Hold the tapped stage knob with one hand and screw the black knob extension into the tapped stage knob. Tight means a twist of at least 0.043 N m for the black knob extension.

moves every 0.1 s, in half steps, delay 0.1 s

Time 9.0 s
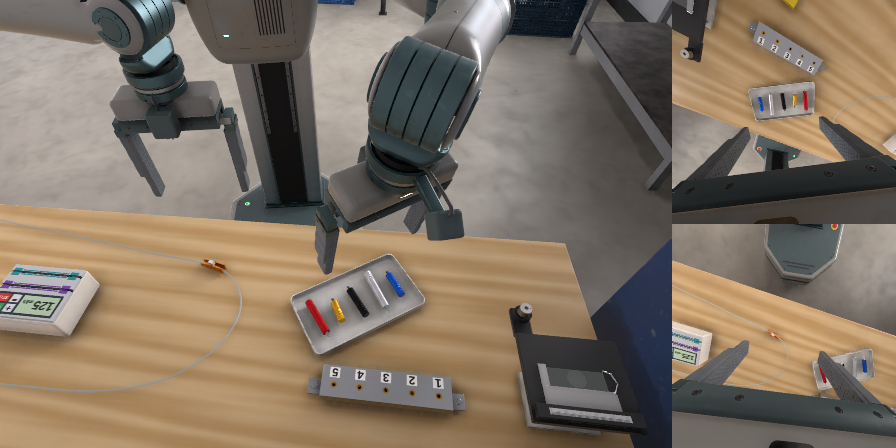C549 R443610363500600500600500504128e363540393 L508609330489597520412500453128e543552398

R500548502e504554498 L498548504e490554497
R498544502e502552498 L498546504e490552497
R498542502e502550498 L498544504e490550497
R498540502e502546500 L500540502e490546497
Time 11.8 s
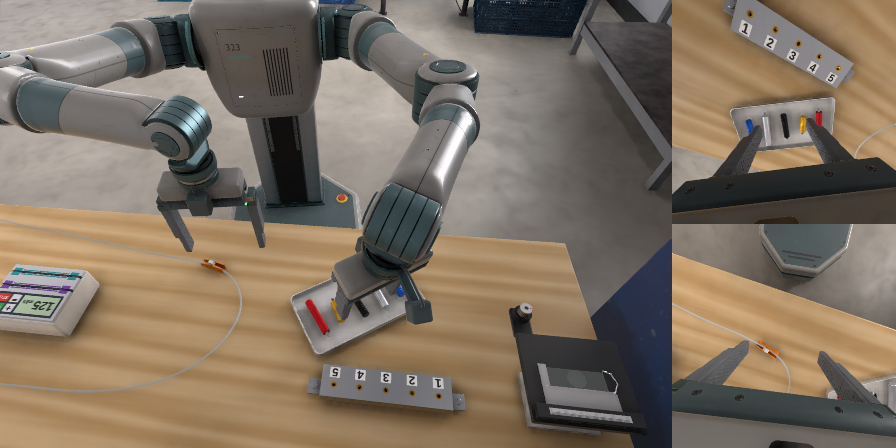C549 R443647363500600500600500504128e363578393 L508646331490598519412500453082e543590398

L497540510500500500477
L495544510
L495540510
L495530508
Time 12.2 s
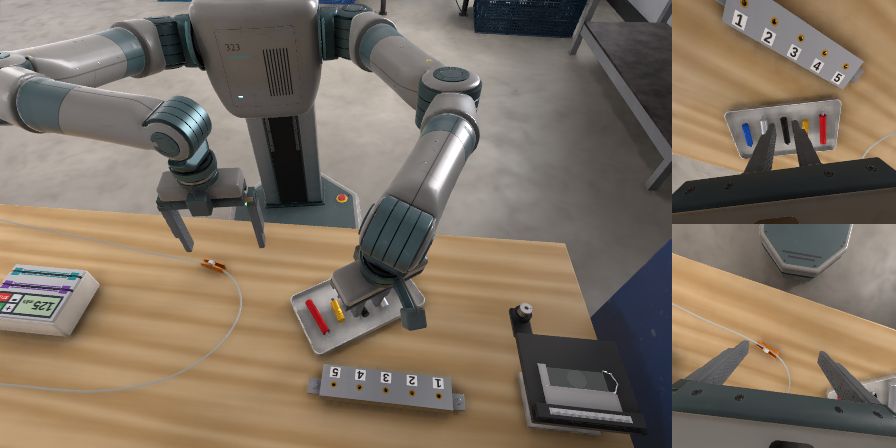C549 R443647363500600500600500504128e363578393 L508654332490598520412500453029e546595398

L497520508
hold
L498504504
hold
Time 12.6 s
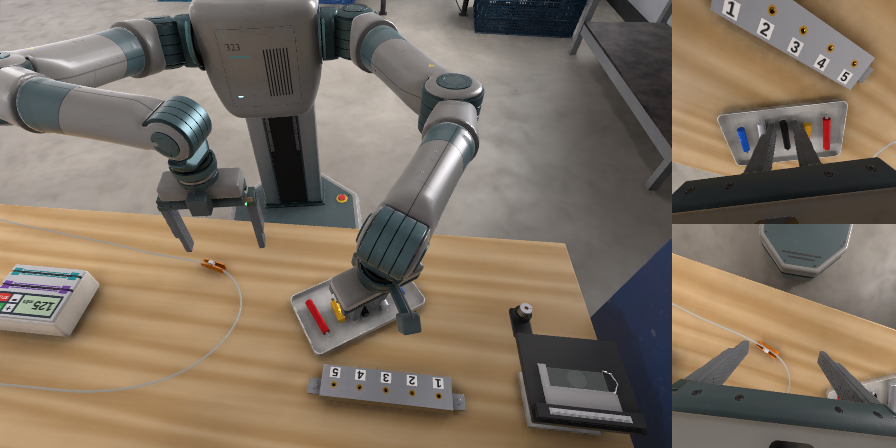C549 R443647363500600500600500504128e363578393 L507658333490598520412500453029e547597398

L500498502500500500470
hold
hold
hold
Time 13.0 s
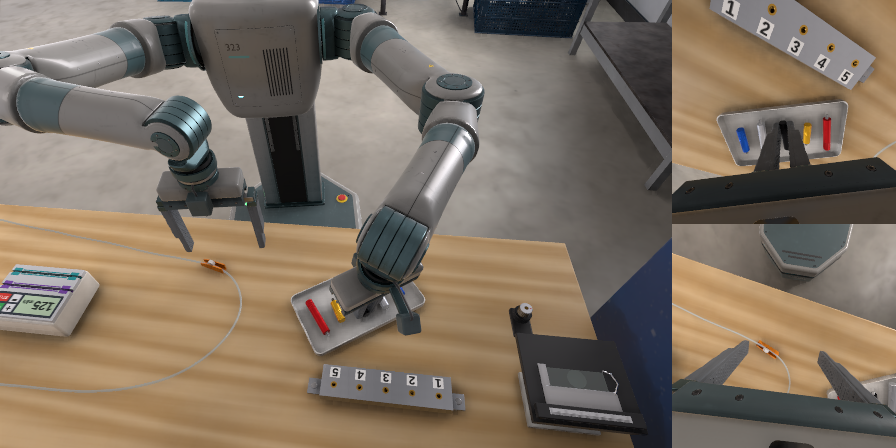C549 R443647363500600500600500504128e363578393 L507658333490598520412500453013e547597398

L498498502
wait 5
L500498500
hold
hold
hold
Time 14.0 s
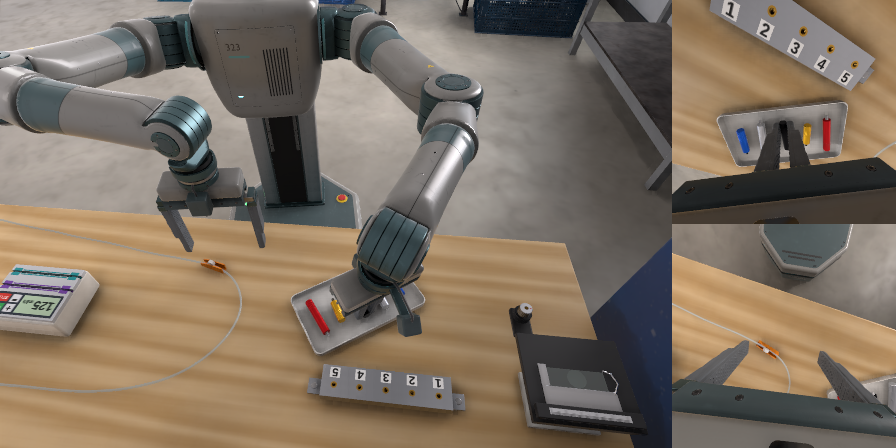C549 R443647363500600500600500504128e363578393 L507658332490597520412500453013e546597398

R512494499498504498500 L498486504
R528490496496510494492 L500474502498500500500
R557482490493520488500 L504456502492504503500
R581474484493528483494 L510446499484508503500e525468514
R599470478490534479500 L518440497476512506500
